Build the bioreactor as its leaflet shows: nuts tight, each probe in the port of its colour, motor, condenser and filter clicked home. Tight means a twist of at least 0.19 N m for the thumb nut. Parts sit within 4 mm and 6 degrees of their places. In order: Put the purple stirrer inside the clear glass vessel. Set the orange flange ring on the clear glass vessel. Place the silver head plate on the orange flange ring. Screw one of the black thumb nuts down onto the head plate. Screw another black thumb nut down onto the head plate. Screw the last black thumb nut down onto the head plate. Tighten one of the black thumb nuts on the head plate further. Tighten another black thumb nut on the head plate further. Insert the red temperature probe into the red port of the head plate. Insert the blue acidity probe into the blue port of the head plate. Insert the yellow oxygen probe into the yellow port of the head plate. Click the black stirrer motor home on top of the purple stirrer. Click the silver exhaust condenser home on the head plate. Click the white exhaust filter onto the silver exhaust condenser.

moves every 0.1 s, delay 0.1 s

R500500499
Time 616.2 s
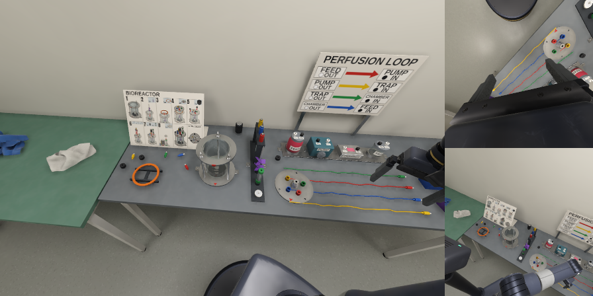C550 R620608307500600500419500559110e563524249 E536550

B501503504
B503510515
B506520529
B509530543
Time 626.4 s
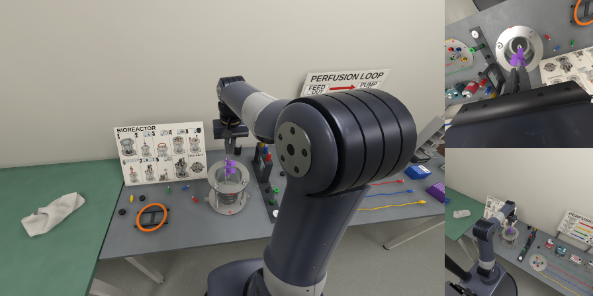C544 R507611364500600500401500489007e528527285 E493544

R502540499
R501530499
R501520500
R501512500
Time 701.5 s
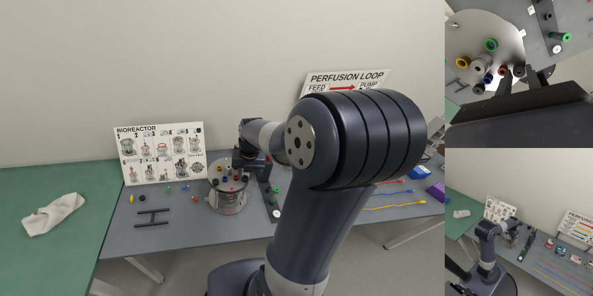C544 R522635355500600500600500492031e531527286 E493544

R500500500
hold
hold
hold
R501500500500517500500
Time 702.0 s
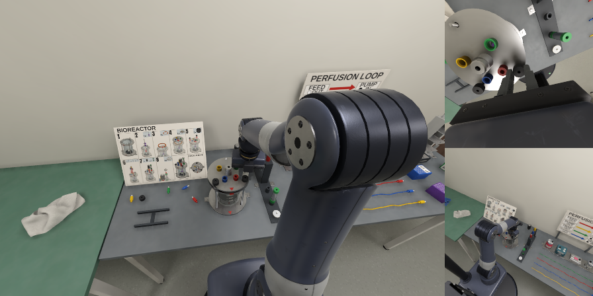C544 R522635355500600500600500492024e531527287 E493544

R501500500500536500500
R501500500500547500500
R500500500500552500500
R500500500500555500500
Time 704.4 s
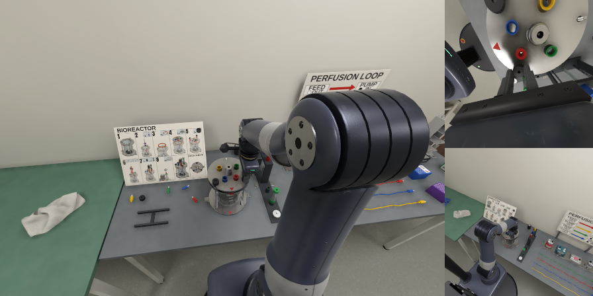C544 R522636355499600500499500600024e531527286 E493544

R501500501499555500500
R501500500499554500500
R501500500499550500500
R501499500499538500500
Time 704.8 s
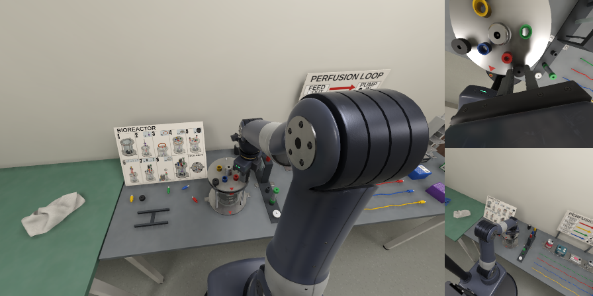C544 R522636355499600500573500568024e531527286 E493544

R501499500499524500510
R501499500500512500507
hold
hold
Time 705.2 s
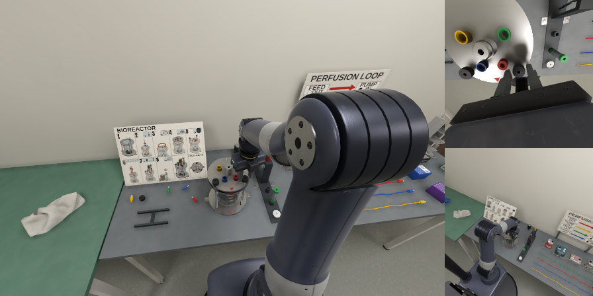C544 R522635355500600500594500533031e531527286 E493544

R500500499500496500500
R500500500500477500500
R501500500500456500500
R501500499500446500500
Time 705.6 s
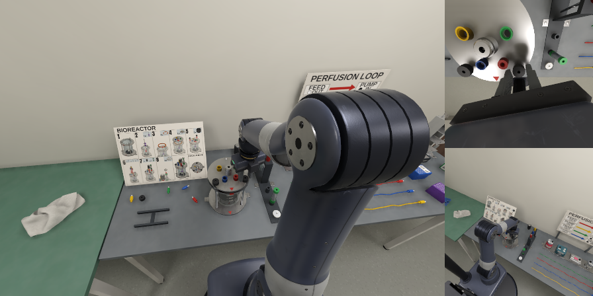C544 R522635355500600500588500547031e531527286 E493544

R501500499500444500500
R500499500500445500500
R500499500500444500500
R500500500500444501500
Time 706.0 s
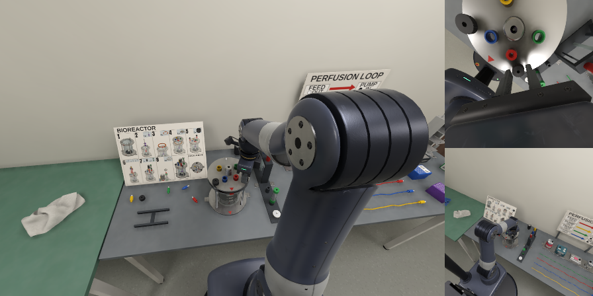C544 R522635355500600500526500596031e531527286 E493544

R501500499500445501500
R501500499500444500500
R501499500500445500500
R500500500500444500500
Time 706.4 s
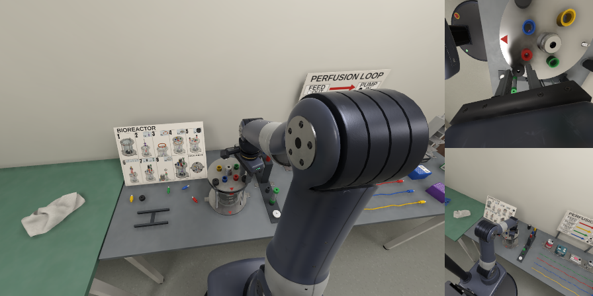C544 R522636355500600500446500584031e531527286 E493544

R500500500500444500500
R500500499500444500500
R501499500500445501500
R501499500500444501500
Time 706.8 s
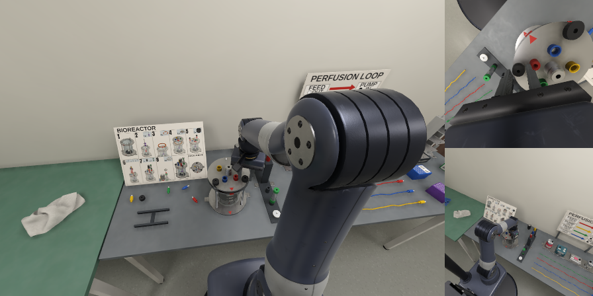C544 R522636355500600500401500516031e531527287 E493544

R501500500501445500500
R500500499501445500500
R500499499500444500500
R501499499500444500500
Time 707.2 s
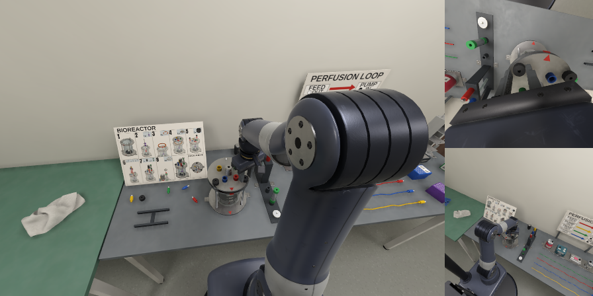C544 R522636355500600500422500437031e531527286 E493544

R501500500500445500500
R500500500500445500500
R500500500500444500500
R501500499500444501500
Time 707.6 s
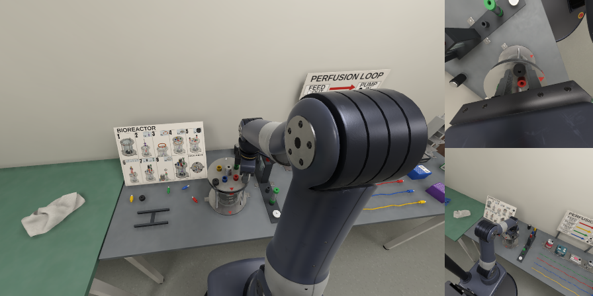C544 R522635355500600500494500400031e531527286 E493544

R501500499500445501500
R501499500501444500500
R500499500501444500500
R500500499500445500500
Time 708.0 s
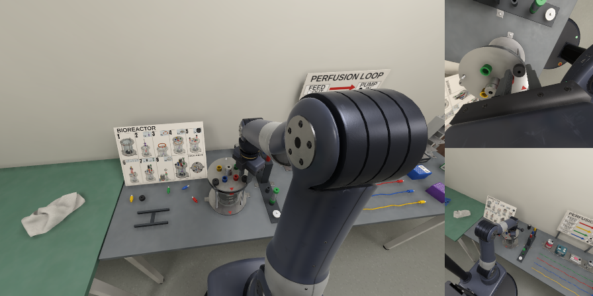C544 R522635355500600500571500429031e531527286 E493544

R500500500500449500500
R501499500500467500500
hold
hold
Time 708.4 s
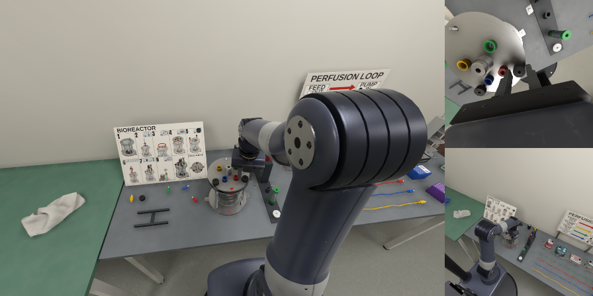C544 R522635355500600500600500491031e531527286 E493544

R500500500500500501469
hold
hold
hold
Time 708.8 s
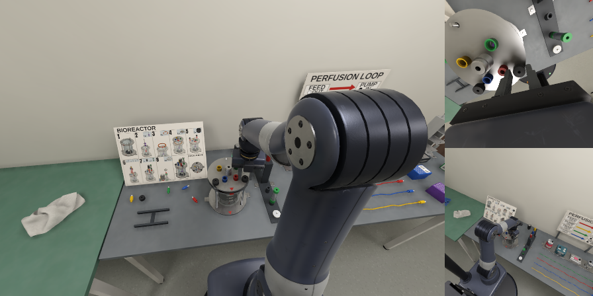C544 R522635355499600500600501492031e531527287 E493544

hold
hold
hold
hold
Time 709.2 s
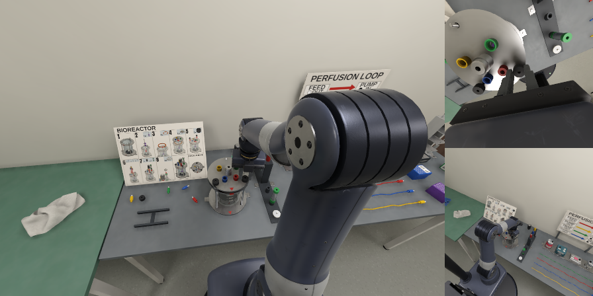C544 R522635355499600500600501492024e531527287 E493544

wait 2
R501500499500523500500
R501500499500547499500
R500500499500555499500
R500500499500556499500
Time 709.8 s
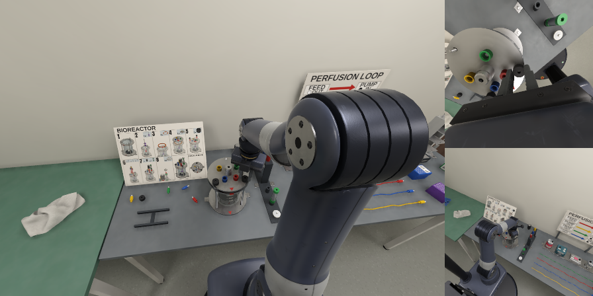C544 R522635355499600500586501450024e531527286 E493544

R500500499499555500500
R500500500499555500500
R499500500499556500500
R499500500499556500500
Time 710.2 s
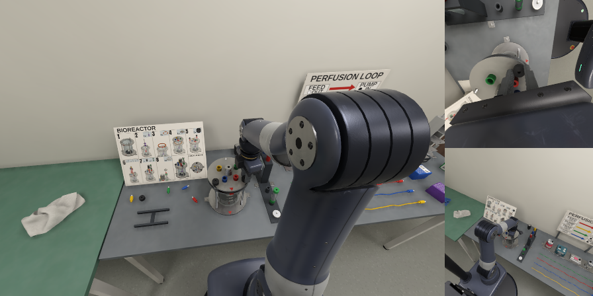C544 R522636355499600500511500401024e531527286 E493544

R499500501499556500500
R499500501499556500500
R499500501499556500500
R499500501500555500500
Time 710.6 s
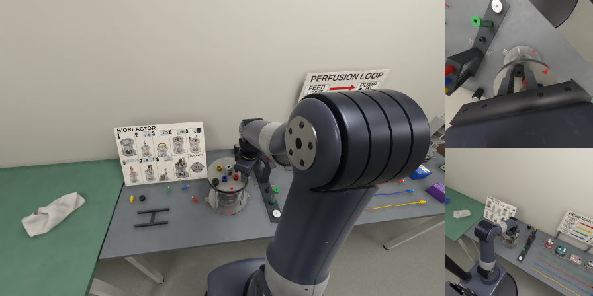C544 R522636354500600500441500419024e531527286 E493544

R499500502500555500500
R500499502500556500500
R500499502500555500500
R500499502501556500500
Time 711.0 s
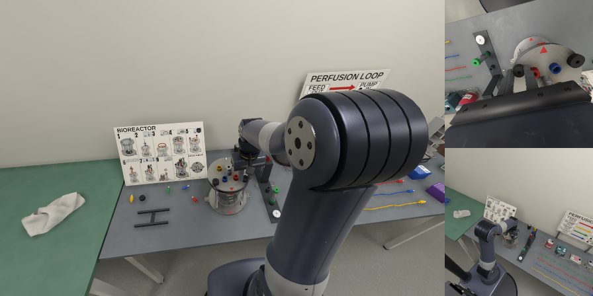C544 R522636354500600499401500489024e531527286 E493544

R500499502501556500500
R501499502501556500500
R501499502501556500500
R501499502500555500500
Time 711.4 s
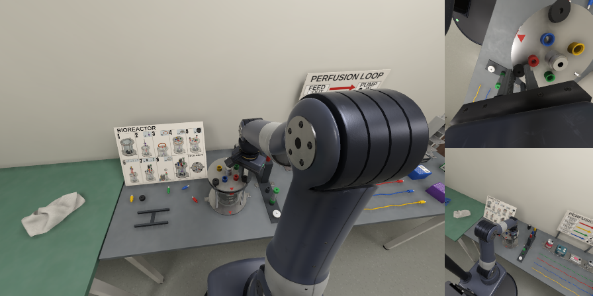C544 R522636354499600499425500567024e531527286 E493544

R502499502500556499500
R502499502500556499500
R502499501500556499500
R502499501500556499500
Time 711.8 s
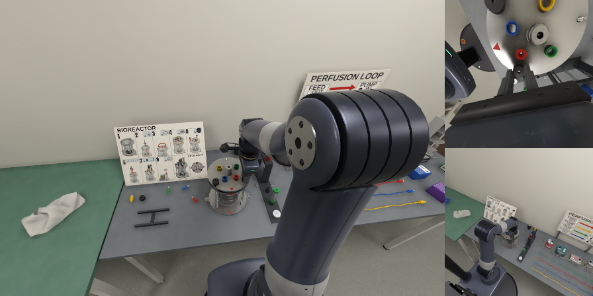C544 R522636354499600500510500599024e532527286 E493544

R502499501499555499500
R502499500499555499500
R502499500499555499500
R502499500499552500500
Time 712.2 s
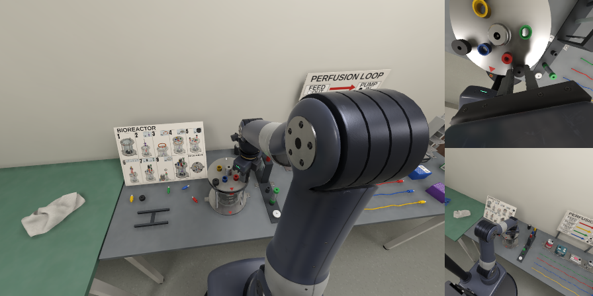C544 R522636355500600500580500559024e531527286 E493544

R502499500499533500500
hold
R501499499500502500500
hold
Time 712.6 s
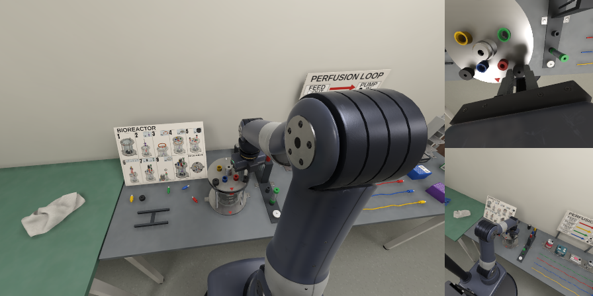C544 R522636355500600500594500533024e531527286 E493544

hold
R501499499500499500510
R501499499500499500507
hold
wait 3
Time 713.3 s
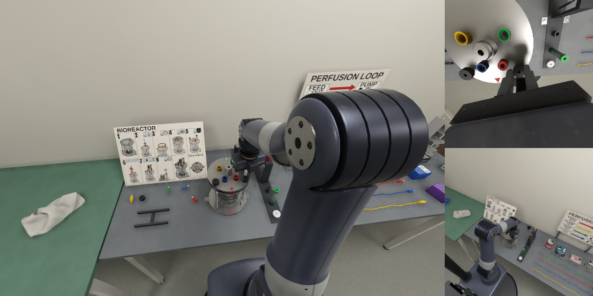C544 R522636355499600500594500534026e531527286 E493544

hold
hold
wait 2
R499487500500499500515
R495475500500497500500
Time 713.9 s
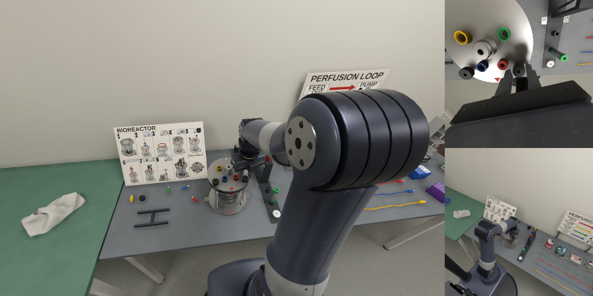C544 R522635355500600500594500534031e531527286 E493544

R483473501500491500500
R470478501500484500500
R458489502500474500500
R450500502500465500500
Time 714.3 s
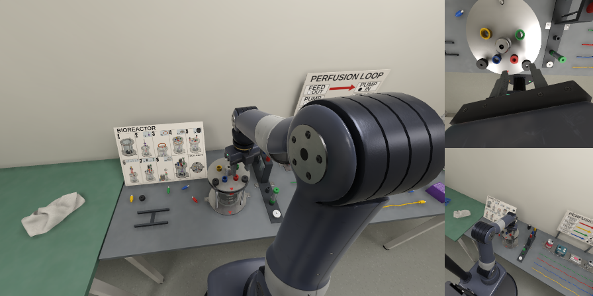C544 R512624355500600500586500551046e529526283 E493544

R447509503500461501500
R447515503500461501500
R449519503500461501500
R449521503500460501500
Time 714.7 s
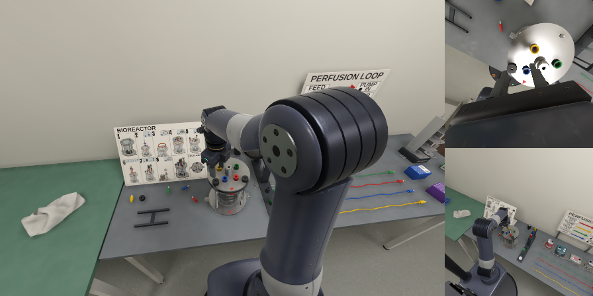C544 R492628356500600500551500586046e523528288 E493544

R450522503500461501500
R451524502500461501500
R452525502500461501500
R452525503500461501500
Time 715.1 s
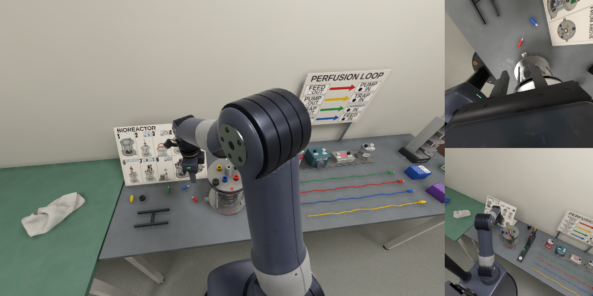C544 R470638357500600500494500600046e511534298 E493544

R452526503500461501500
R452527502500460501500
R453527502501461501500
R454527502501462501500
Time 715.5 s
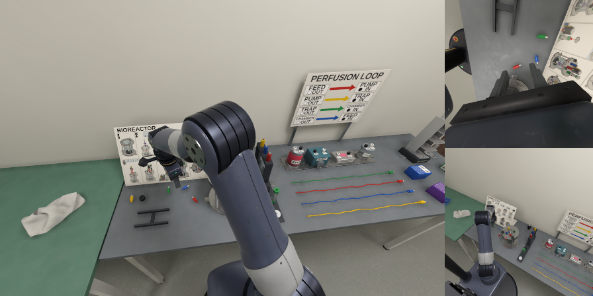C544 R446651359500600499433501574046e493547307 E493544

R454528502500461501500
R455528503500461501500
R456528503500461501500
R456529502501462501500
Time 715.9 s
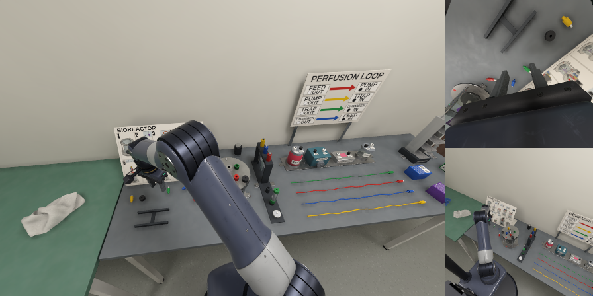C544 R428662360500600499405500532046e482558311 E493544

R459528502501469501500
R463525502500477500500
R473519501500486500500
R483513500500494501500
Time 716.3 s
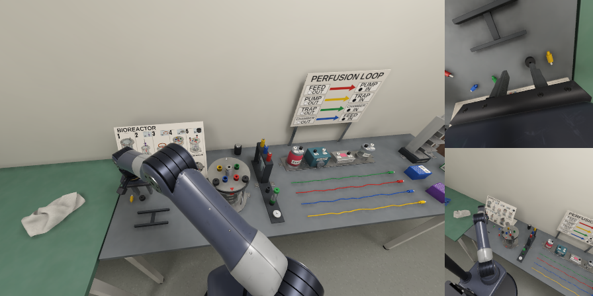C544 R410674361500600500401500485046e469576314 E493544

R490507500
R495505500
hold
hold
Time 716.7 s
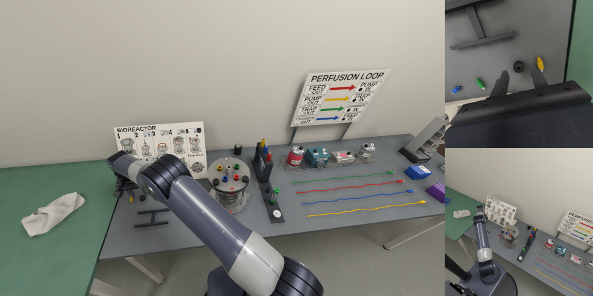C544 R404679361500600499402500479046e466583315 E493544

hold
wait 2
R501498499
hold
hold
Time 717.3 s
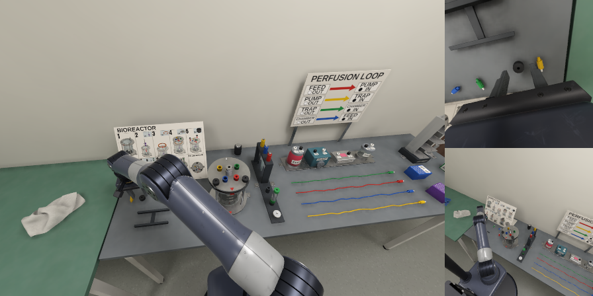C544 R404679361500600499402499480046e466583315 E493544

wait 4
R501507500501499500500
R501514500
R501514500
R501509501
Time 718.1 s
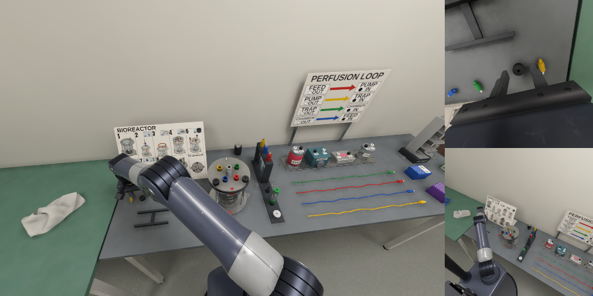C544 R404683361500600500402500479046e465585315 E493544

R502504500
hold
R501499499
R500499499500500500460
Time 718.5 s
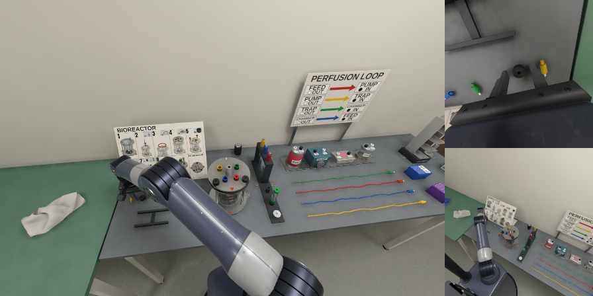C544 R405685362500600500402500479046e465586316 E493544

R501499499500500500460
R501499499500500500460
R501499500500500500464
hold
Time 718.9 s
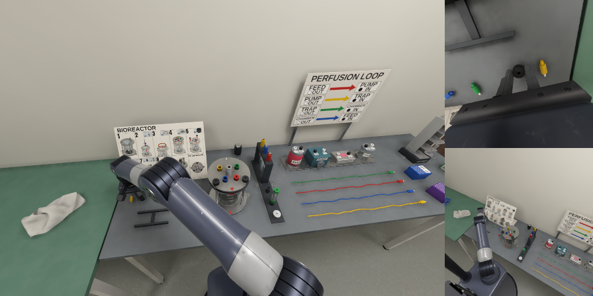C544 R405685362500600500402500479025e465587316 E493544

hold
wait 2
R501489499
R501479499
R501477499
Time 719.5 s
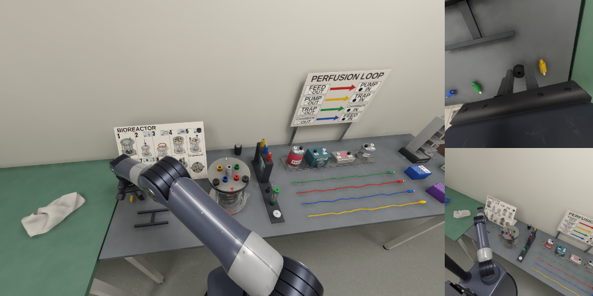C544 R405682362500600500402500479024e465586316 E493544

R501483499
R501490499
hold
hold
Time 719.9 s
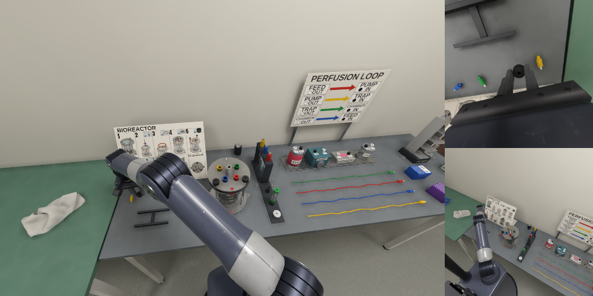C544 R405676361500600500402500479024e466582315 E493544

hold
R509491501500498500500
R520481504500494500500
R531474506500482500500
R539472507500470500500
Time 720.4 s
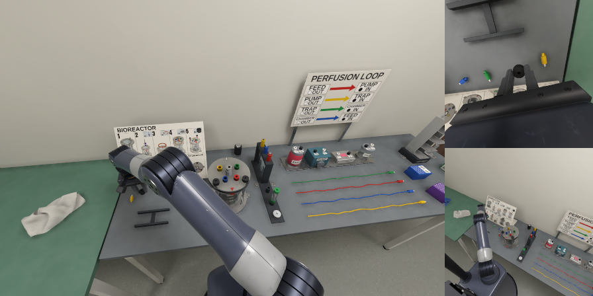C544 R410671363500600500404500471024e469577315 E493544

R544471509500461500500
R547472509500457499500
R548473509500455499500
R547473509500455500500
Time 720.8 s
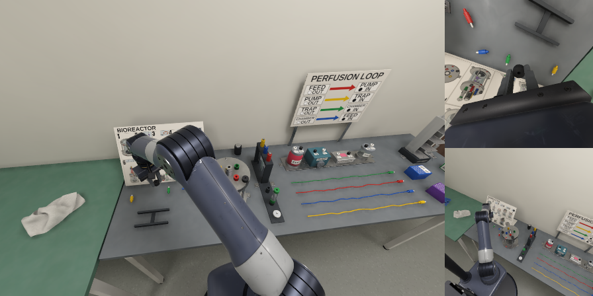C544 R432658367500600500444500417025e484558314 E493544

R547474509500454500500
R548474509500454499500
R548475510500454499500
R548476510500454500500
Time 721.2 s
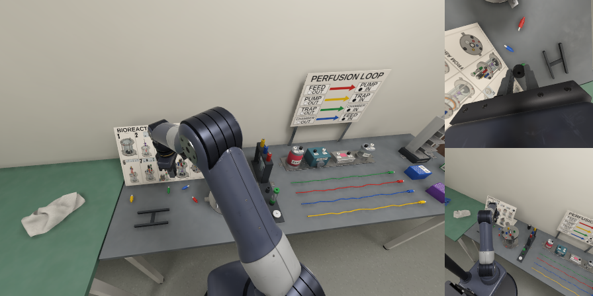C544 R449648371500600500500500400025e494549313 E493544

R549476509500454500500
R549477509500455499500
R549478510500454499500
R549478510500454500500
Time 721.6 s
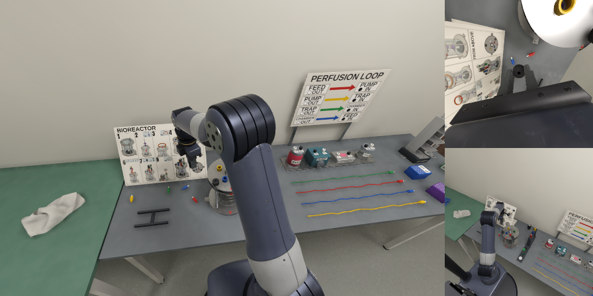C544 R470638376500600500564500423025e507541310 E493544

R550480510500455500500
R550482510500456500500
R548486510500461500500
R543490509501470500500
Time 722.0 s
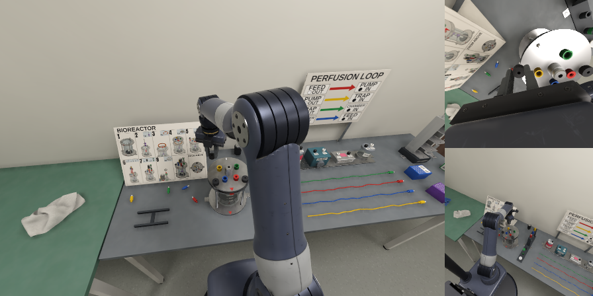C544 R492630380499600500598501479025e517537307 E493544

R532497506500482499500
R521503503500491499500
R511506502
R505505500
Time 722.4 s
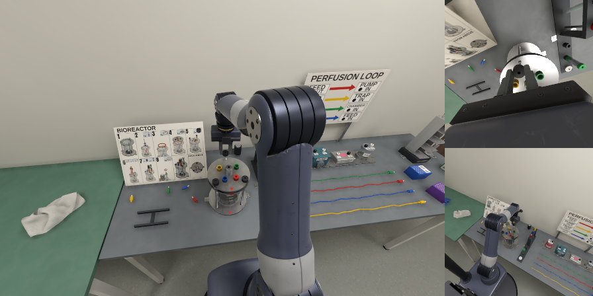C544 R504630383500600500600500503024e523536307 E493544

hold
hold
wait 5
R500504501
R499508501
